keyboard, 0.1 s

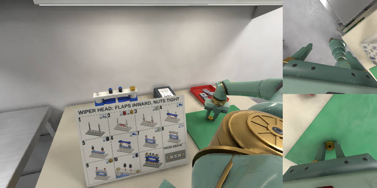R 404 545 521, -1 100 0, 95 1 -31, 28. L -483 164 -68, 0 100 0, 66 0 75, 110. Base. Head -49 35. Camera 566, 0 58 81, 100 0 0

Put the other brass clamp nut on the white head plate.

R> a4 r10 w4 q2 x10
